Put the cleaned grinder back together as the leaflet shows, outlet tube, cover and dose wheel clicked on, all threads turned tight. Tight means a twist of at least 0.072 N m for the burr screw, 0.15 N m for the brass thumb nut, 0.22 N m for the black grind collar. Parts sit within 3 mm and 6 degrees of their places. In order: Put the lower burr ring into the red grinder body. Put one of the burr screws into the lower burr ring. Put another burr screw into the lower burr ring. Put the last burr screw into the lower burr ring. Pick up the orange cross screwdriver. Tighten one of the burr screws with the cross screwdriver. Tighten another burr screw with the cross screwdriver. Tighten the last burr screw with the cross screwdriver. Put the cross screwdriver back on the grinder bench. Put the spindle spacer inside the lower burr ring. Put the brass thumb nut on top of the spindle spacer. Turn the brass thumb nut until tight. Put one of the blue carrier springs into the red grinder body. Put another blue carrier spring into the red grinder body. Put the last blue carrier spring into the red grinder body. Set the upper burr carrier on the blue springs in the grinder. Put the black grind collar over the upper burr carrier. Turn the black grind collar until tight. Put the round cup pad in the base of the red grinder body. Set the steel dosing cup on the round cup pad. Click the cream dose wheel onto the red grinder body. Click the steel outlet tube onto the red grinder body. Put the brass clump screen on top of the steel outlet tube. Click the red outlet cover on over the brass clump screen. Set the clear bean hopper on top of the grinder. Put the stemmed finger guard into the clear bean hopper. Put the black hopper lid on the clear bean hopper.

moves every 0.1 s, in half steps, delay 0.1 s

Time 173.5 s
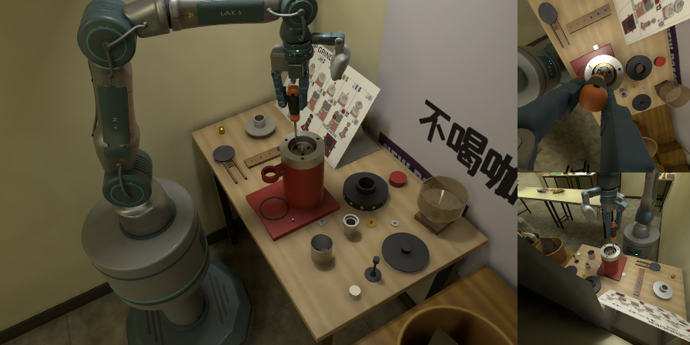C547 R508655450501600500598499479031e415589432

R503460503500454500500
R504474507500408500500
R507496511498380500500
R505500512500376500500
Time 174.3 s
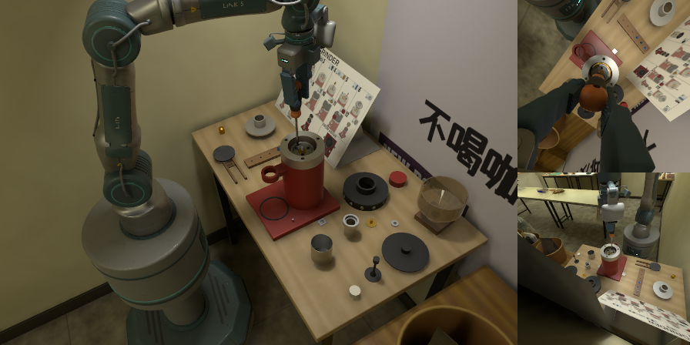C547 R509651453501600500550500587031e416589433

R486498504500376500500
R484498499500376500500
R482496496500376500500
R483498492500376502500
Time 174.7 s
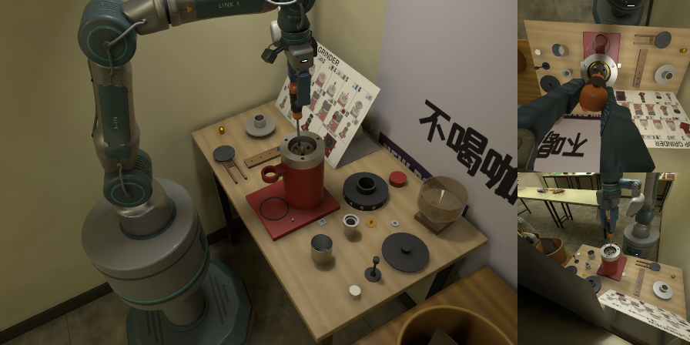C547 R506651453501600501457500590031e413589433

R485498489499376502500
R487498485499376502500
R487496482499376498500
R489496479499376498500
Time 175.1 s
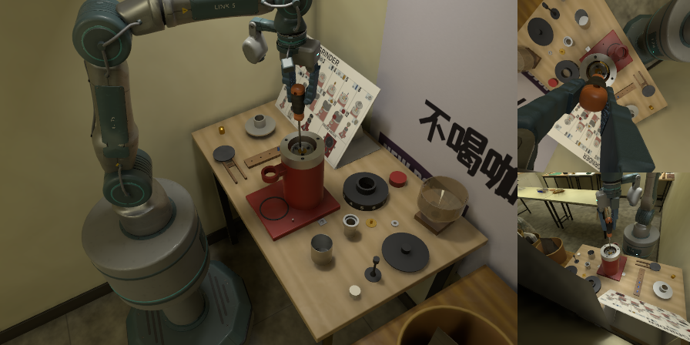C547 R504651451499600500407499536031e412588432

R493498475498376501500
R497498474498376500500
R502498476498376500500
R505496476500376500500
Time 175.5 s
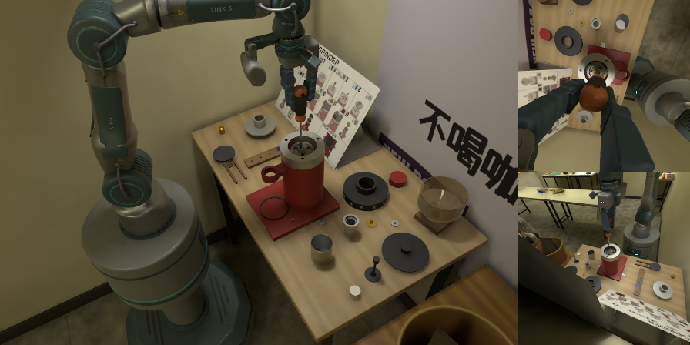C547 R504651446500600500412499453031e411588431

R508496477498376499500
R512498480499384499500
R506498487499424498500
hold
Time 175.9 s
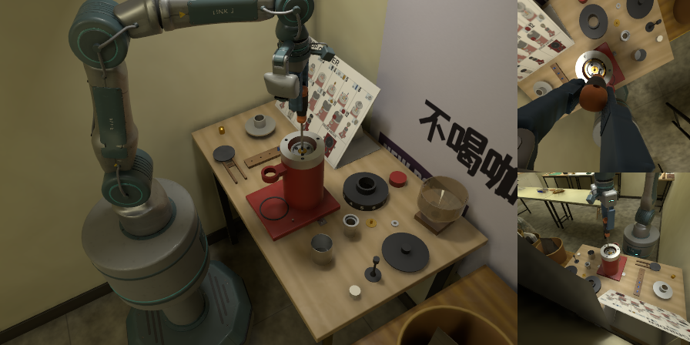C547 R506651442500600499478499403031e412588430

hold
R496498501500500500500
R498498500500498500500
hold
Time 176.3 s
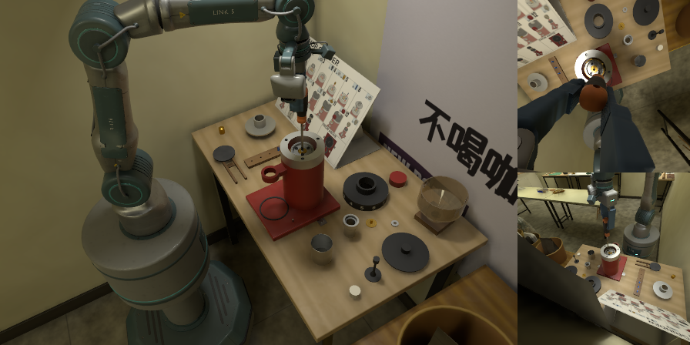C547 R506651442500600499480499402031e412588430

hold
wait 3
R496506501
R496514501
R496516501
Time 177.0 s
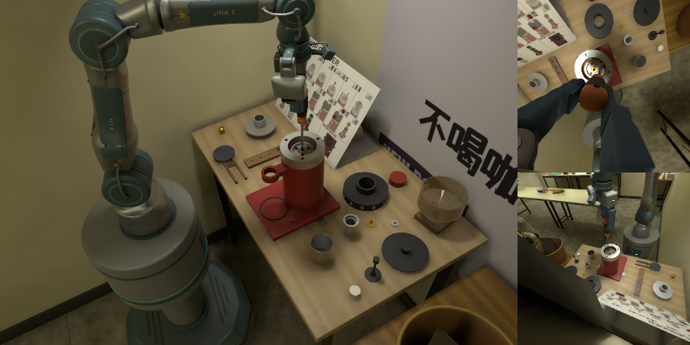C547 R506652442500600499480499402031e412588430

R496510501502508498500
R493506506502550498500
R488504511502596500500
R489502518501622502500
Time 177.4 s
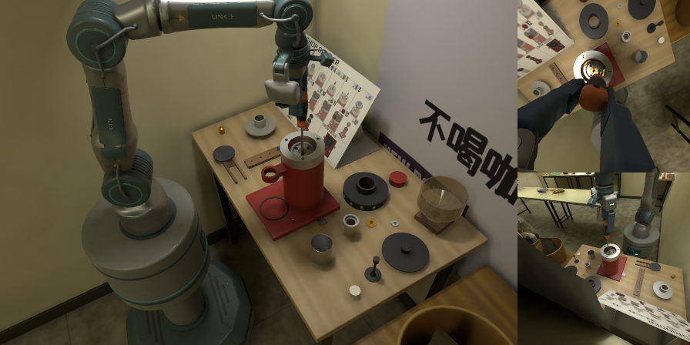C547 R505654443501600499450500413031e411588430

R493502520501628502500
R496502520501630501500
R500502517503630499500
R504502517503628499500
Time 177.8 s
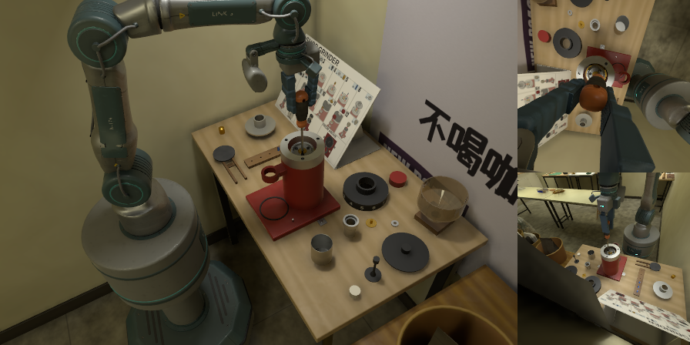C547 R504654446500600499404500473031e411588431

R508502515502628500500
R513500513502630500500
R513500509502630501500
R515500506503630501500
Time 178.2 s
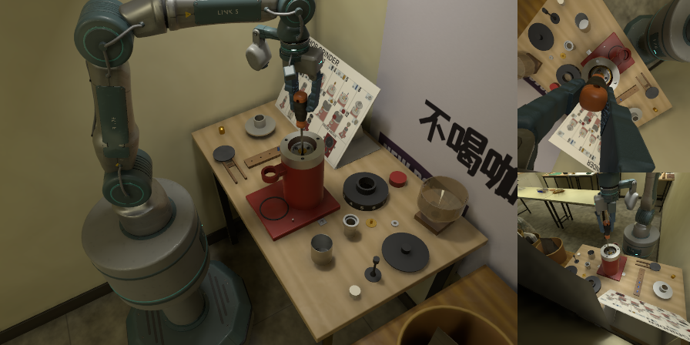C547 R506654449499600499419500558031e413588432

R515500502501628499500
R516500499500628500500
R516500493502630501500
R512500488502630500500
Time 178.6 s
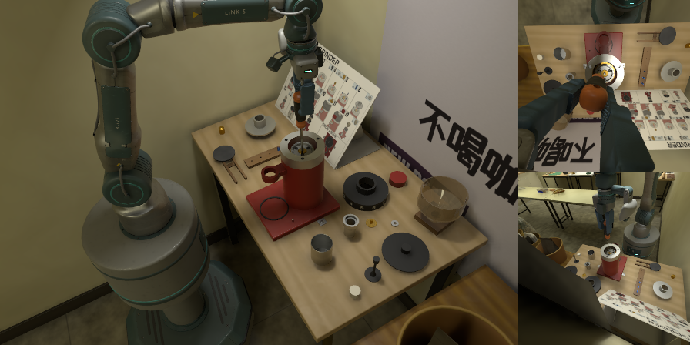C547 R510654449500600500494500600031e417589432

R509500485502630500500
R506500484500628500500
R505500484500630500500
R498500483500630500500
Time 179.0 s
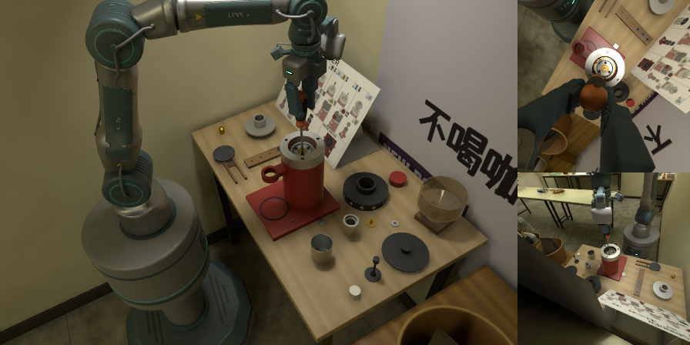C547 R513654446500600501574499567031e418590432

R495500482500630500500
R490500483502628501500
R488500484502628502500
R483500489500628502500
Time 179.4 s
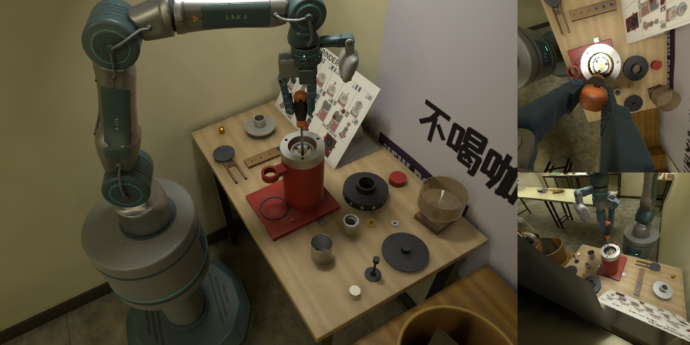C547 R512655442501600501596499473031e417589431

R481500493501622502500
R486500496501580502500
R492500499501534502500
hold
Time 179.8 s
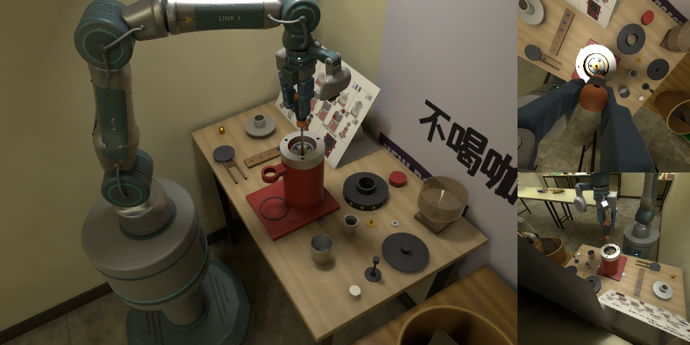C547 R510655441502600500566499425031e414589430

hold
hold
R497492500
R499484502502490501500
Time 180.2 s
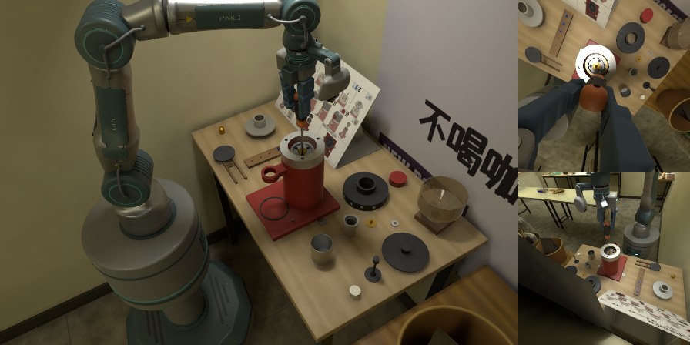C547 R510655441502600500565499424031e415589430

R503482505500450500500
R510490506498406499500
R512496510499380499500
R510498513500376500500
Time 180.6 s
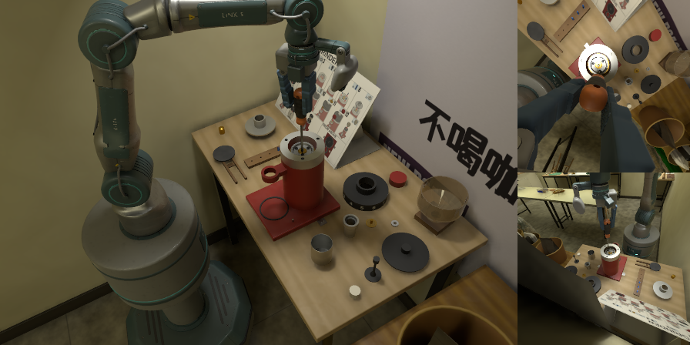C547 R511653442501600500591499458031e416589430

R506496517500376500500
R502496518500374498500
R498498518500374498500
R494498517502376501500
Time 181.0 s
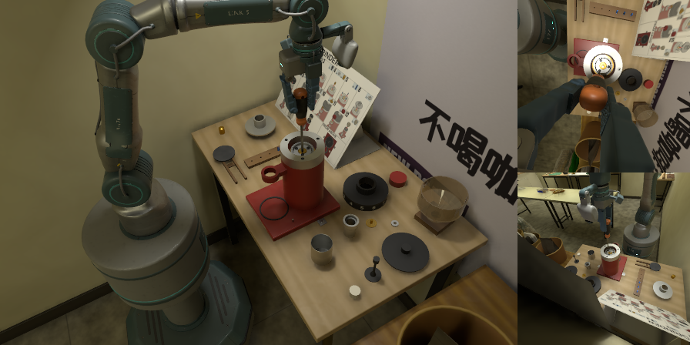C547 R513653445501600500591499542031e419590431

R490498517500376500500
R488498516500374500500
R483496514500374500500
R482498509500374500500
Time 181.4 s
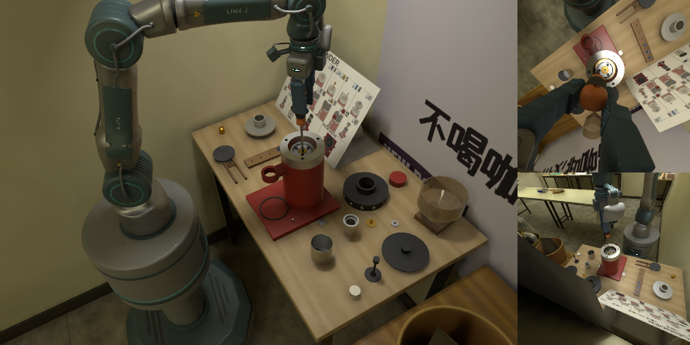C547 R511653449500600501527499596031e418590432

R481498505500374500500
R480498501500374500500
R478496498500376500500
R480498494500376500500
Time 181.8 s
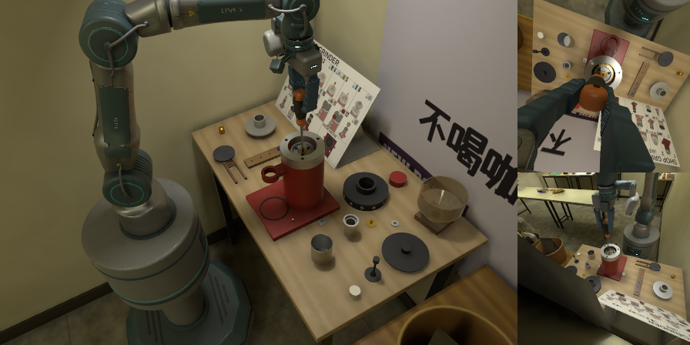C547 R508653449500600501443499582031e415589432

R482498490498374499500
R485498487497374500500
R486496484498374501500
R490498484500374500500
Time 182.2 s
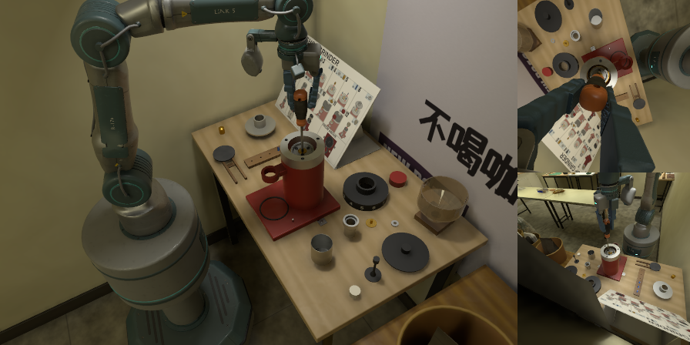C547 R505653447500600500400500510031e412588431

R496498482500374500500
R498498481498382498500
R499498488498424499500
R498498496498468499500
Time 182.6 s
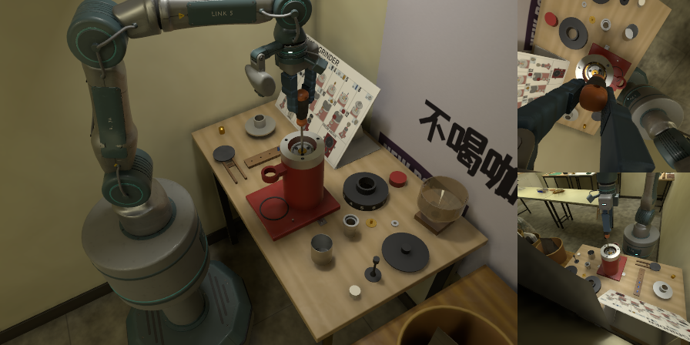C547 R504653444500600499426500433031e411588431

hold
hold
hold
R499498499
R499500499501498499500
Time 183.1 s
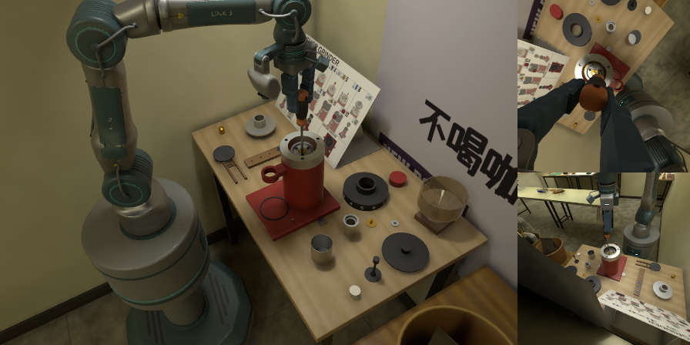C547 R504653444500600499430499429031e411588431

R499504499
R497508500500508500500
R496506507500550500500
R496504516501594501500
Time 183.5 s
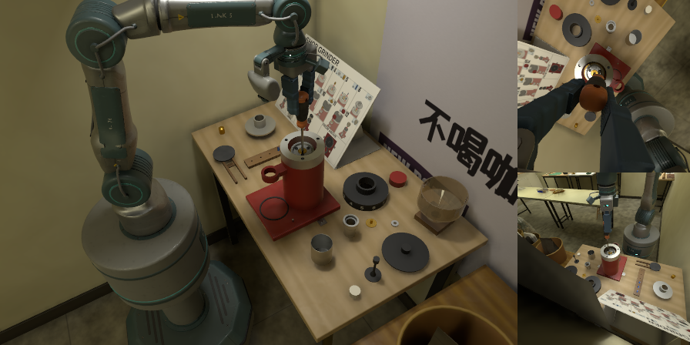C547 R505655444500600499427500432031e410588430

R498500519502618501500
R502500519502624501500
R506500516502626501500
R509500514502626500500
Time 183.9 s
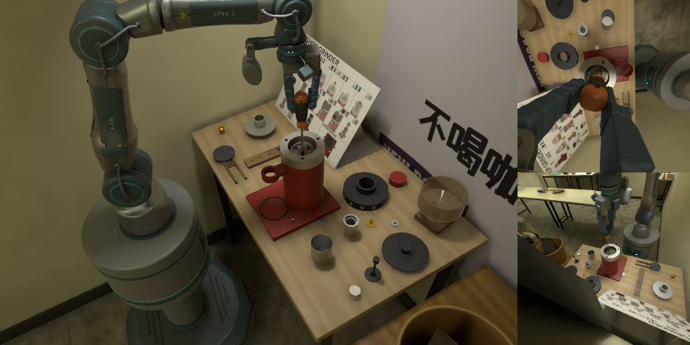C547 R505655447500600499400500506031e411588431

R512500512502626500500
R515500509502626499500
R515500504502626499500
R516500501501626499500
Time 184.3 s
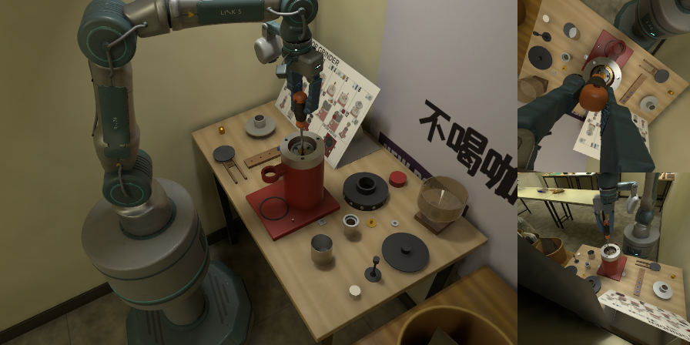C547 R508655449499600500440500580031e415589432

R515500497501626498500
R515500492501624498500
R513500489500624500500
R510500485500626500500
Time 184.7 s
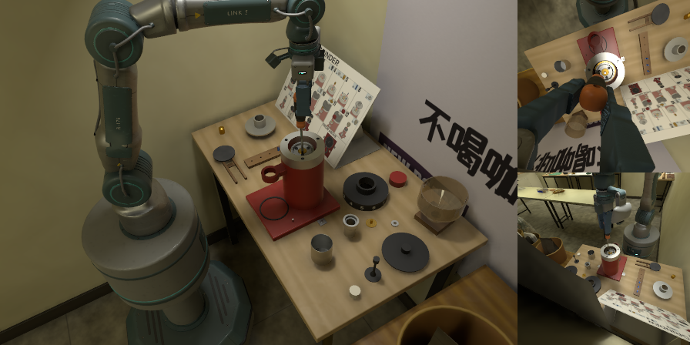C547 R511655449499600501522500597031e418590432

R505500483500626500500
R500500481499626498500
R496500482499626499500
R495500482500626500500
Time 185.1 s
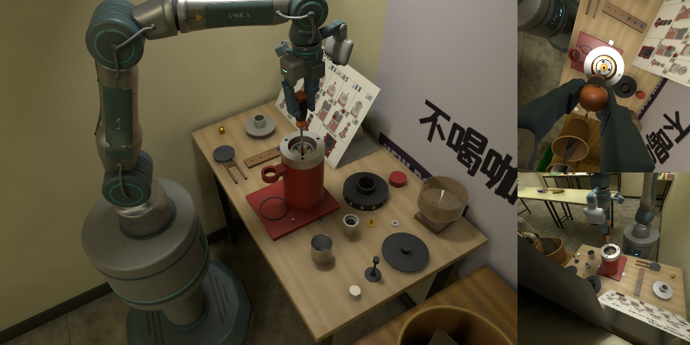C547 R513655445501600501594499535031e418590431

R492500482499626502500
R488500484500626502500
R483500487500626502500
R481500491500618500500
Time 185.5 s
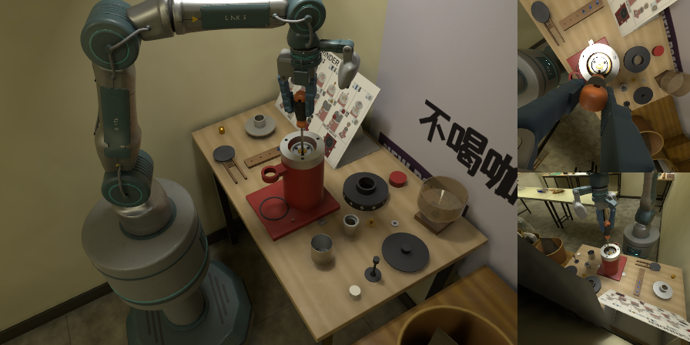C547 R511655442501600501587499451031e416589430

R486500496498576501500
R493500501500532503500
hold
R497500500
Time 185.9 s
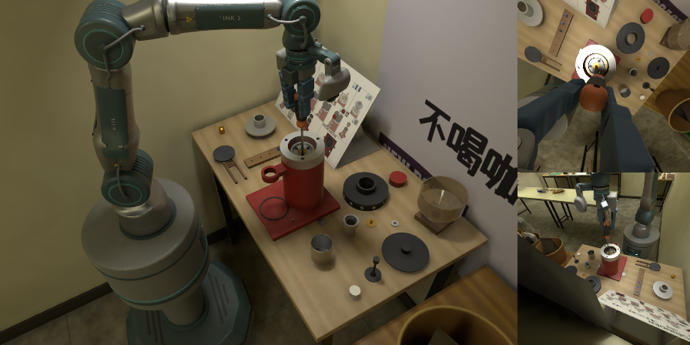C547 R510655441501600500565499424031e415589430

hold
R496496502
R496486502
R500482503500472500500
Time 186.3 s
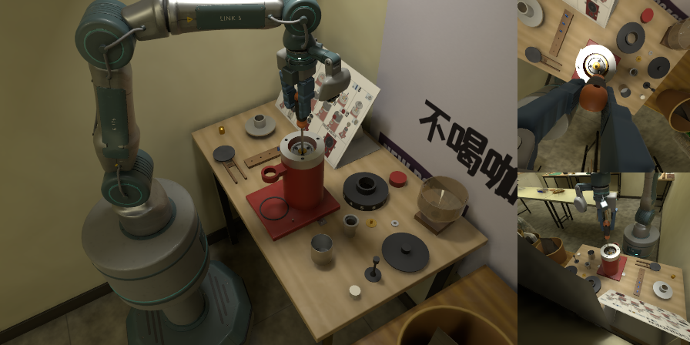C547 R510655441501600500565499424031e415589430

R506486505500426500500
R512494508500390500500
R513498513500378500500
R508498516501376497500
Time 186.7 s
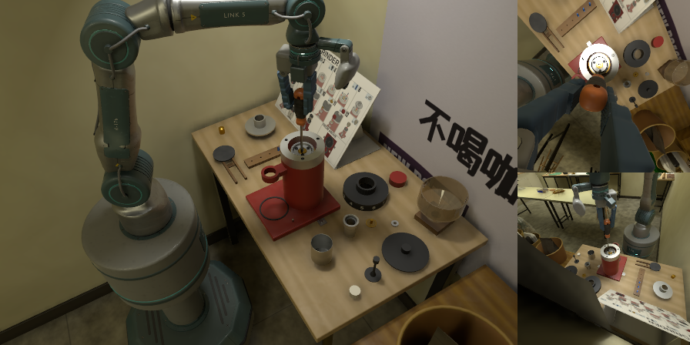C547 R512653443500600500598500478031e418589431

R504496518501374498500
R500496518500374498500
R496498518500376500500
R493498516500376500500
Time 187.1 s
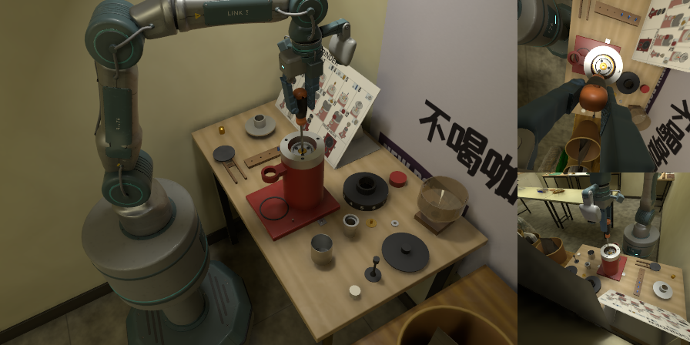C547 R513653446501600501586499551031e418590431

R488498516500374500500
R486498515500374500500
R483498511500374500500
R481498507500374500500
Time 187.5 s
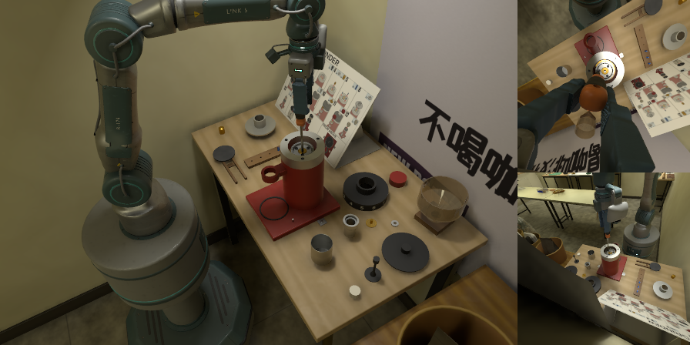C547 R511653449500600501516499599031e418590432

R480496503500374500500
R480496499500376500500
R480498496500376500500
R481498492500374500500
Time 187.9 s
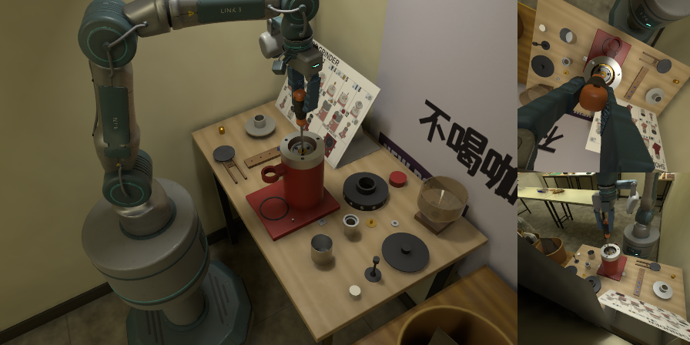C547 R507653449499600501435499576031e415589432

R482498490499374499500
R485498486497374499500
R488498483497374499500
R494498483498374500500
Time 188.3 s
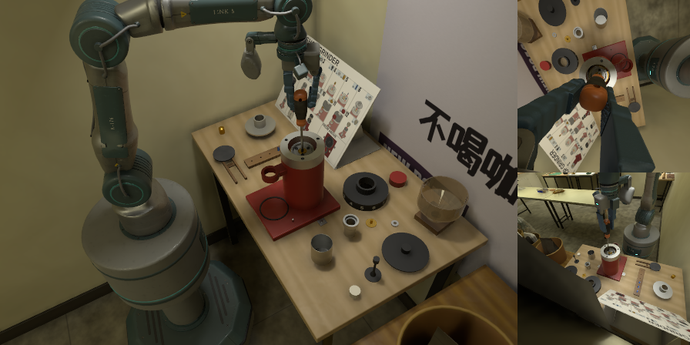C547 R504653447500600499400500499031e412588431

R498498482500376500500
R499496485500402500500
R498496492498446499500
hold
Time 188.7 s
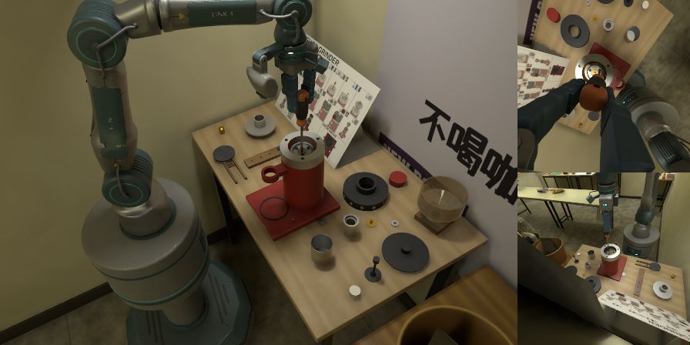C547 R504653444500600500428500431031e411588430

hold
R497498500501500499500
R499498499
hold
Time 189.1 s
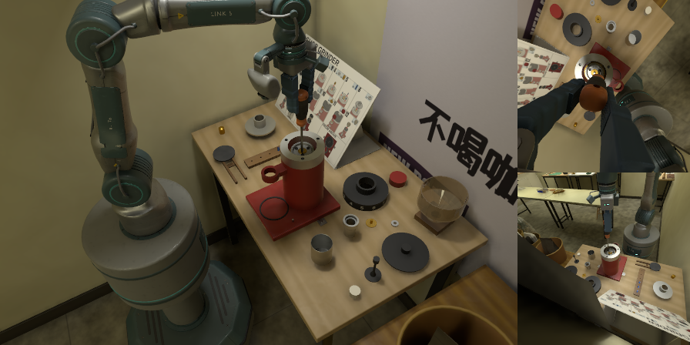C547 R504653444500600499430500429031e410588431

hold
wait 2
R500500500
R500506500
R499510501500506500500
